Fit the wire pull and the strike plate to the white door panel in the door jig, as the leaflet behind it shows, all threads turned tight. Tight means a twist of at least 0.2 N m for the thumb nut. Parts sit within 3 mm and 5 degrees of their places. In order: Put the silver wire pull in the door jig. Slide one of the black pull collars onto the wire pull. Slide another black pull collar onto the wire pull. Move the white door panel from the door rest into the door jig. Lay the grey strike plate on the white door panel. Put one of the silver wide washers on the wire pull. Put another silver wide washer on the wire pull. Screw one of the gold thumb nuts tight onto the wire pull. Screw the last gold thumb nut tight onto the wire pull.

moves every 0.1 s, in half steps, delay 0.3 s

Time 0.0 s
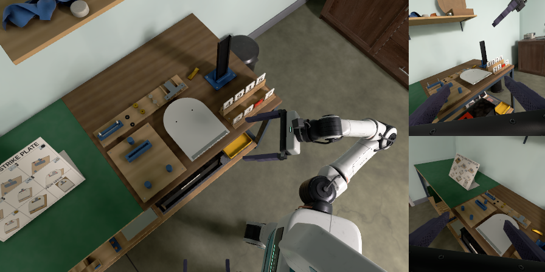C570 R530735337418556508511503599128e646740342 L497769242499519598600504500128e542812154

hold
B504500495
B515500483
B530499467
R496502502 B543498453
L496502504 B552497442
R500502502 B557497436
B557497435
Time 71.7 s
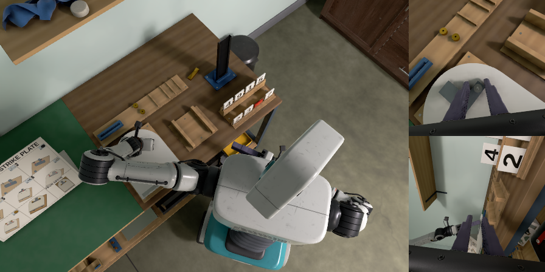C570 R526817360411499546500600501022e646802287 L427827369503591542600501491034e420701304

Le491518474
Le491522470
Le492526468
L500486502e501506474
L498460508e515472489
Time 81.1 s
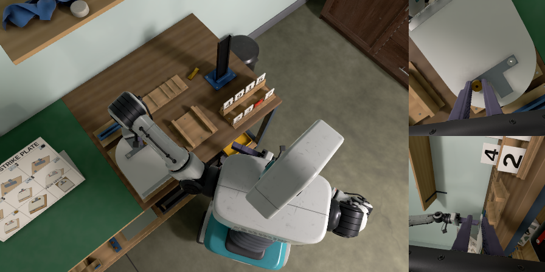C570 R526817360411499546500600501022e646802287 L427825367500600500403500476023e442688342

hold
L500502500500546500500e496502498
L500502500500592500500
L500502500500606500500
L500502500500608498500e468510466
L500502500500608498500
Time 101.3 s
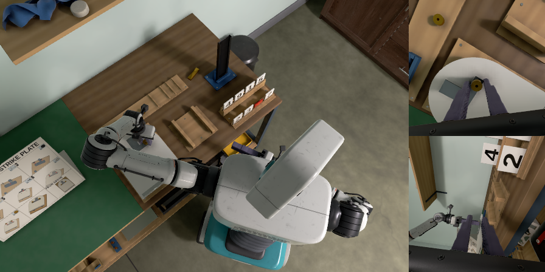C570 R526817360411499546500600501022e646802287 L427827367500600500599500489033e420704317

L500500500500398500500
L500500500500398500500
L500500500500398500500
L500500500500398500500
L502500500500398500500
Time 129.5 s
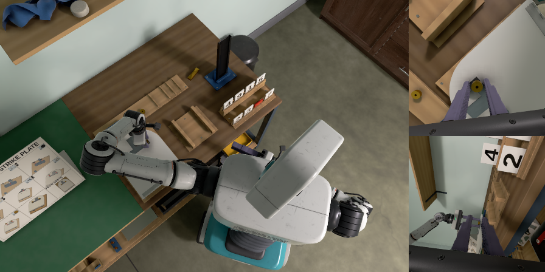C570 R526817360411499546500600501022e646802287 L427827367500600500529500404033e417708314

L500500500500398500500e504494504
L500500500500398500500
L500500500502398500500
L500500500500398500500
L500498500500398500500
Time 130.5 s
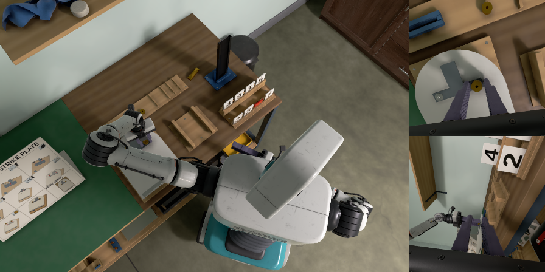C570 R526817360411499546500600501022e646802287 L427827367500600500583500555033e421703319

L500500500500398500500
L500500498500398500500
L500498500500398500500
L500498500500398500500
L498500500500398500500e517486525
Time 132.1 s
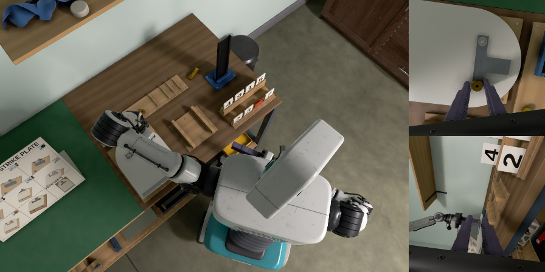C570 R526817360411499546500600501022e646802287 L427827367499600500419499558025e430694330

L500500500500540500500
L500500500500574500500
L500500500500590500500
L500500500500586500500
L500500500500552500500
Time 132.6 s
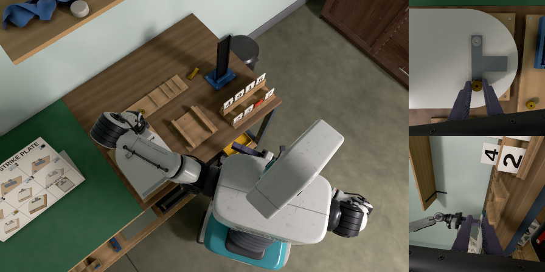C570 R526817360411499546500600501022e646802287 L427827367500600500432500573026e429695329

L500500500500516500500
hold
hold
L500500500500540500500
L500500500500578500500
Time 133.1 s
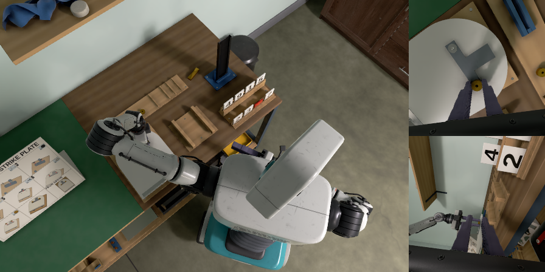C570 R526817360411499546500600501022e646802287 L427827367500600500475500597024e425697325

L500502500500592500500
L500502500500586502500
L500500500500554500500
hold
L500500502500502500500
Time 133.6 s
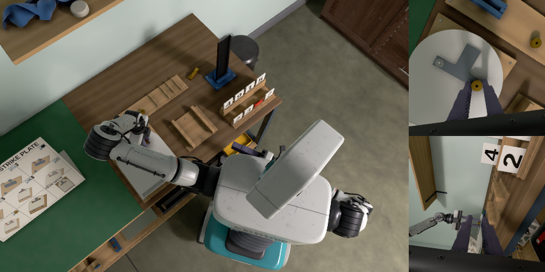C570 R526817360411499546500600501022e646802287 L427827367500600500529500596026e423700322

hold
hold
L500500502502538500500
L500500502502576500500
L502500500500592500500
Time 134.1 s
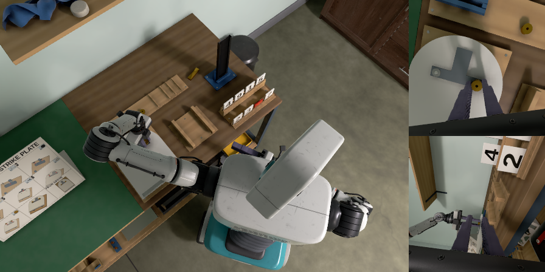C570 R526817360411499546500600501022e646802287 L427827367500600500544500590024e422701321

L500502500500586500500e489518483
L500502502500554500500
hold
L502500500
hold
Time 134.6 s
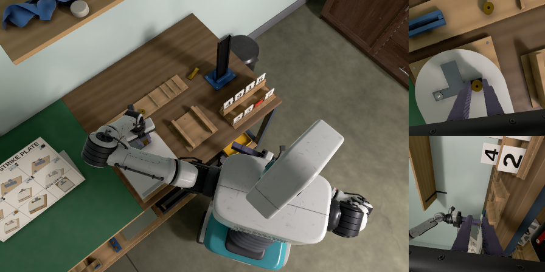C570 R526817360411499546500600501022e646802287 L427827367500600500591500542025e420704318

L502500500500500498510
hold
hold
hold
hold
hold
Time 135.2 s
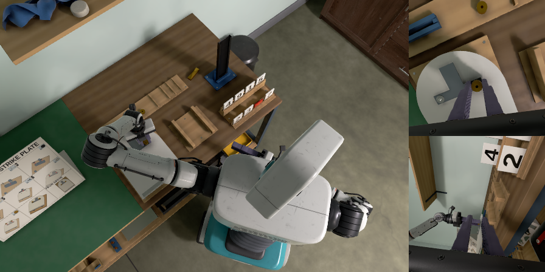C570 R526817360411499546500600501022e646802287 L427827367500600500591500541024e420704317

L498496500
L498476506500498500500
L497458514500492500500
L495468528500480500500
L492488540500468500500
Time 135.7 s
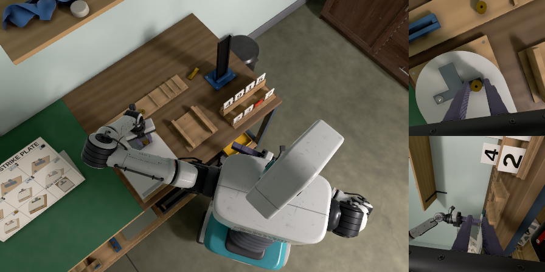C570 R526817360411499546500600501022e646802287 L427826367500600500591500541034e420703316

L492502546498464500500
L492504550500462500500
L492504550500462500500
L490504550500462502500
L490504550500462502500
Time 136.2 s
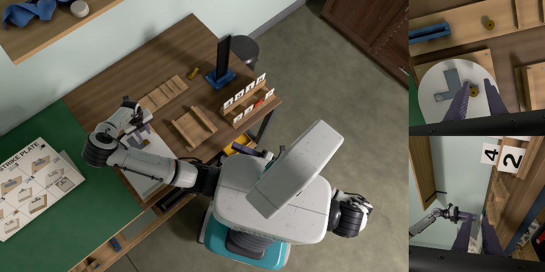C570 R526817360411499546500600501022e646802287 L426821376500600500580500560034e420704319

L490504550502464500500
L492506550502464500500
L492508550500464500500
L492512550500464500500
L492514548502464500500
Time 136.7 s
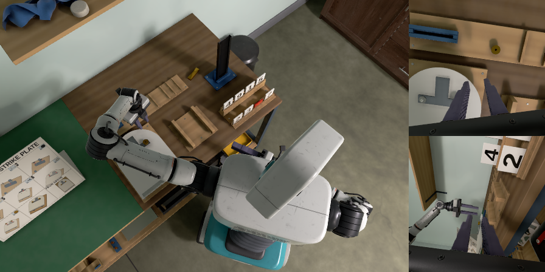C570 R526817360411499546500600501022e646802287 L423822391500600500551500586034e417716328

L494516544502466502500e490600508
Re502500500 L490518538500466502500e494644498
L488522535500466500500
L494524540502466500500
L498522534500472502500
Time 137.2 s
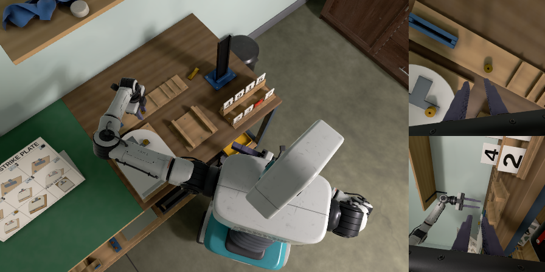C570 R526817360411499546500600501022e646802287 L421825403500600500522500598034e415734332

L499518526500480502500
L499510516502490502500
L500504506502496502500
hold
hold
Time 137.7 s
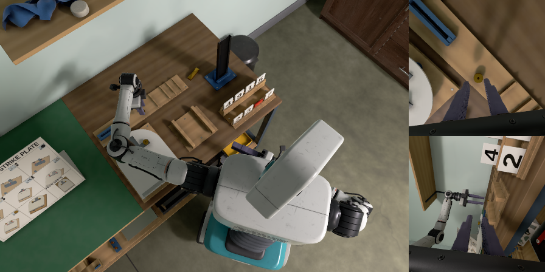C570 R526817360411499546500600501022e646802287 L419831411501600499493501600034e420759337

L496510500500510500500
L492520500500516500500
L494522500500514500500
L496522500500510500500
L498524500
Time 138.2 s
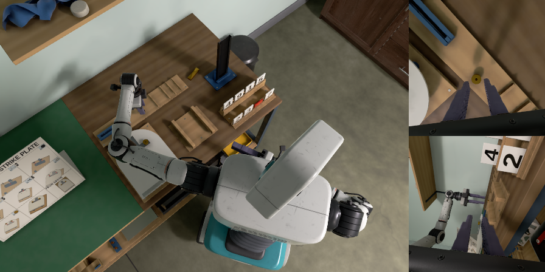C570 R526817360411499546500600501022e646802287 L419832412500600500494500600034e421760337

L500522500
L500514500
hold
hold
hold
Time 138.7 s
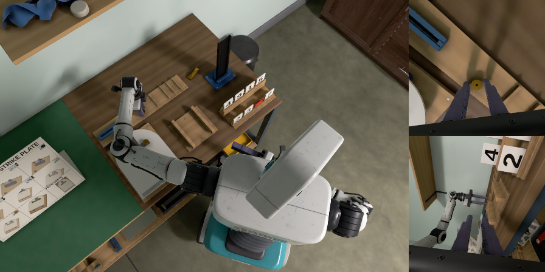C570 R526817360411499546500600501022e646802287 L418839412500600500502500600034e422763337

L500498500500500500466
hold
L500500500
hold
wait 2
L500484500
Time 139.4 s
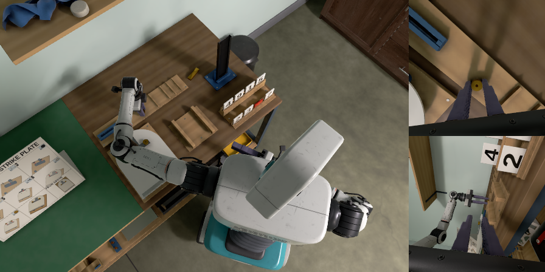C570 R526817360411499546500600501022e646802287 L418839412500600500502500600025e422763337

L500454500500496500500
L498430498500486500500
L498422492500474500500
L495436480500470500500
L490466463500474500500
Re500498500 L494486458500478498500e481360477
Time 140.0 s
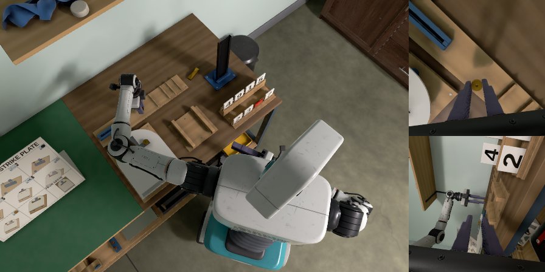C570 R526817360411499546500600501022e646802287 L418830412500600500497500600025e420759337

L498492454500478498500e500338492
L491494437500474498500e516352491
L484498419500468498500
L480498409500464498500
L483498405498462498500
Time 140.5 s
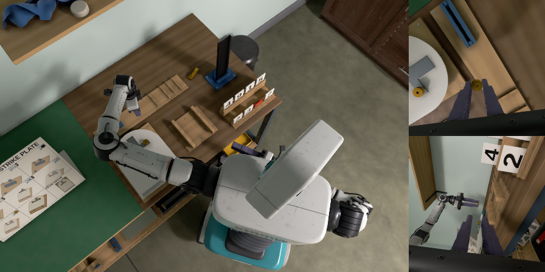C570 R526817360411499546500600501022e646802287 L416821402499600500472499596025e415729331

L483500405498462500500
L483502405498462500500
L484504407498464500500
L486506411498466500500
L487508427498470500500
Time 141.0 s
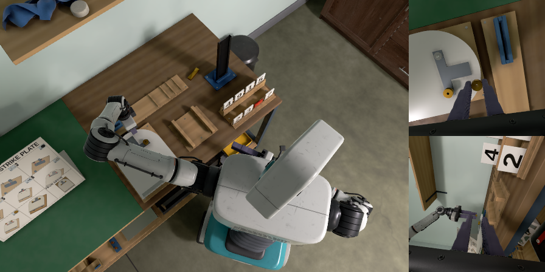C570 R526817360411499546500600501022e646802287 L411821375500600501438499579025e422701320

L491508447498476500500
L495506470498460500500
L498502490500432500500
L500500500500416500500
L500500500500416500500
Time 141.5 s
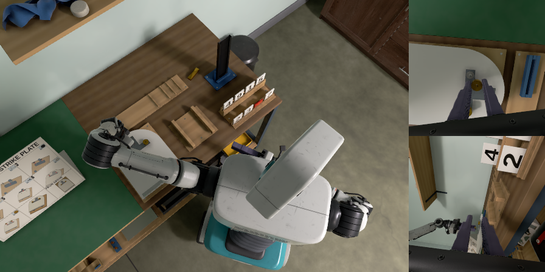C570 R526817360411499546500600501022e646802287 L408823357500600500420500559025e424695314

L500500500500446500500
L500498500500480498500
hold
L500500500
hold
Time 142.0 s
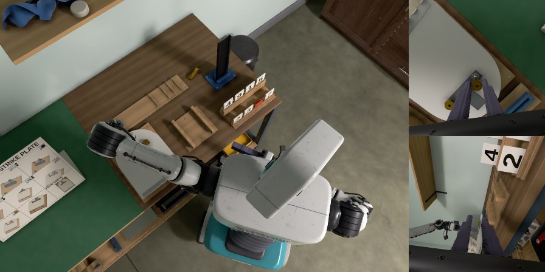C570 R526817360411499546500600501022e646802287 L408823355500600500400500497025e428692321

L500502498500494500500
L500502492500484500500e507494512
L501504488500478500500e513492521
L501504488500476500500e513492521
L500504490500480500500e509496516
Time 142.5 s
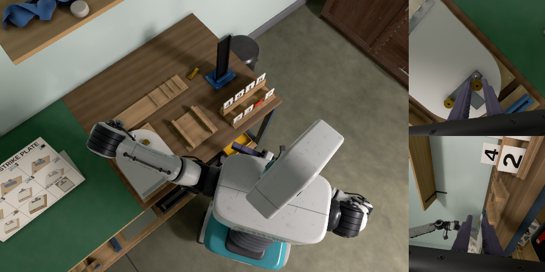C570 R526817360411499546500600501022e646802287 L408823355500600500400500494025e428692321

L500502494500486500500e507496512
L500504496500492500500
L500506498
L500510498
L500510498
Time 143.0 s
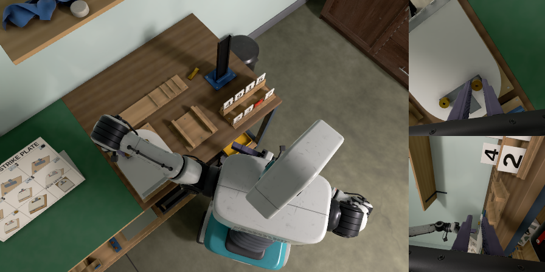C570 R526817360411499546500600501022e646802287 L408824352500600500403500475025e431690326

hold
hold
L502504500500544500500
L502504500500590500500
L502504500500606500500
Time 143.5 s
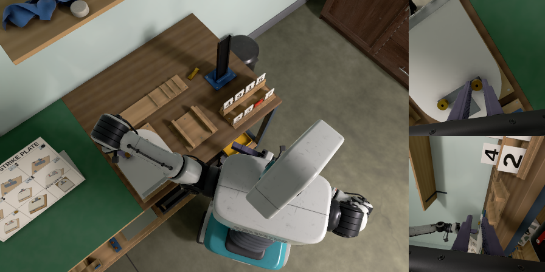C570 R526817360411499546500600501022e646802287 L408826352500600500403500474025e431691327

L502504500500606500500
L502504500500606500500
L502504500500606500500
L502504500500608500500e480520461
L502504500500608500500
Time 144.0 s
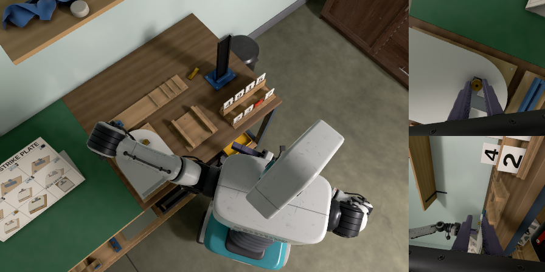C570 R526817360411499546500600501022e646802287 L408826352500600500411500546025e427693321

L502504500500606498500
L502504500500606498500
L502504500500608500500
L500504500500608500500
L500504500500606498500e486524467
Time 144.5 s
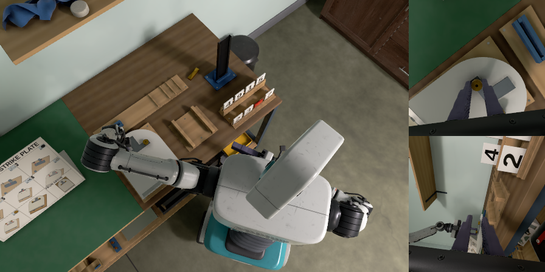C570 R526817360411499546500600501022e646802287 L408826352500600500491500600025e423697311

L500504500500606498500
L500504500500608500500
L500504500500608500500
L500504500500608498500
L500504500500606498500e491522478
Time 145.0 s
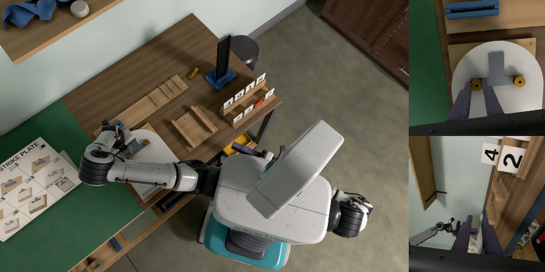C570 R526817360411499546500600501022e646802287 L408826351500600500586500552025e419703302

L500504500500606500500
L500504500500608500500
L500504500500608500500
L500504502500606500500
L500504502500606500500e493520488
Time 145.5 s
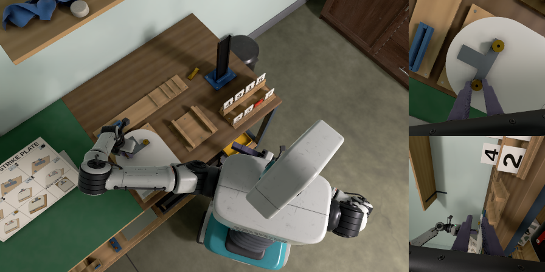C570 R526817360411499546500600501022e646802287 L408826351500600500589500455025e418707297

L500504502500608500500
L500504502500608500500
L500504502500608500500
L500504502500606500500e496516490
L500504502500598500500
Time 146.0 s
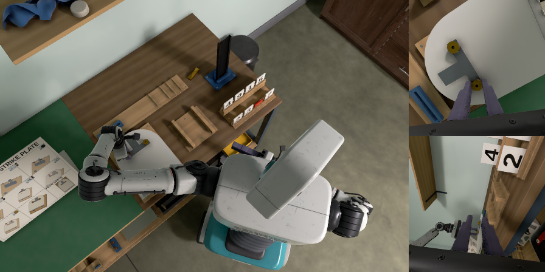C570 R526817360411499546500600501022e646802287 L408826352500600500509500400025e416711294

L500504502500562500500
L500504502500524500500
hold
hold
L500504502500500500510
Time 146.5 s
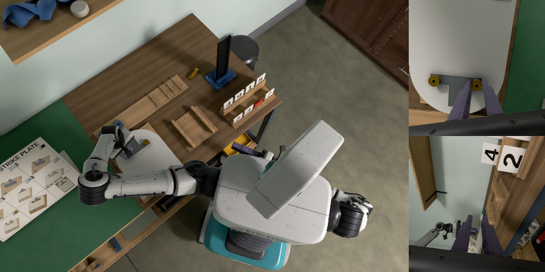C570 R526817360411499546500600501022e646802287 L408826352500600500437500422025e416713293

L500504502500500500508
hold
hold
hold
hold
L500500500500492500500
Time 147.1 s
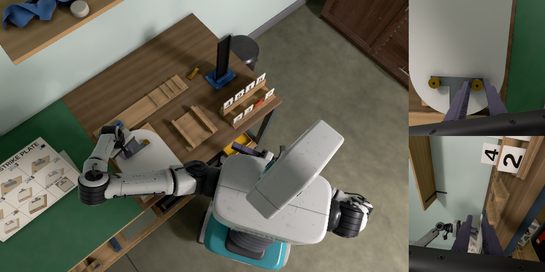C570 R526817360411499546500600501022e646802287 L408826352500600500436500424033e416713293

L500500500500456500500
L500500498500418500500
L500498498500402500500e502492504
L500498498500398500500
L500500500500396500500
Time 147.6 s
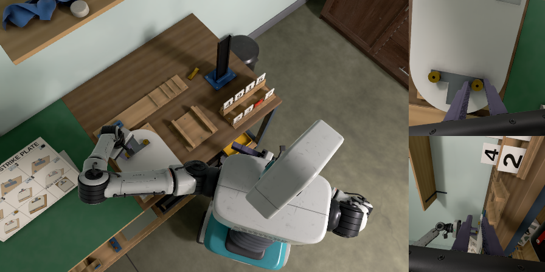C570 R526817360411499546500600501022e646802287 L408826352500600500455500411033e416713293

L500500500500398500500
L500500500500398500500e504490508
L500500500500398500500
L500500500500398500500
L500500500500398500500
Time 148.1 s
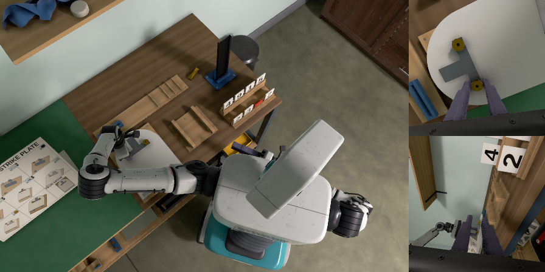C570 R526817360411499546500600501022e646802287 L408826352500600500549500413033e417709296

L500500500500398500500e504488510
L500500500500398500500
L502500500500398500500
L502500500500398500500
L500500500500398500500e507486514
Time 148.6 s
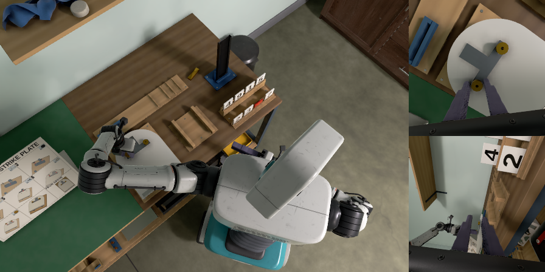C570 R526817360411499546500600501022e646802287 L408826352500600500600500492033e418706299

L500500500500398500500
L500500500500398500500
L500500500500398500500
L500500502500398502500e509484524
L500500500500398500500
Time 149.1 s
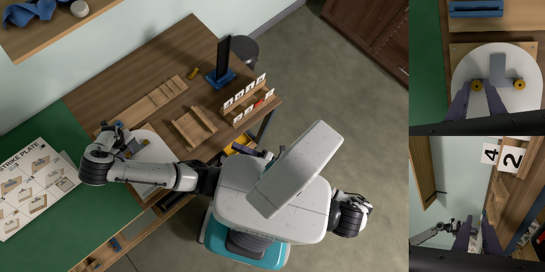C570 R526817360411499546500600501022e646802287 L408826352500600500562500579033e420702304

L500500500500398500500
L500498500500398500500
L500500500500398500500
L500500500500398500500
L500500500500400500500e515488531
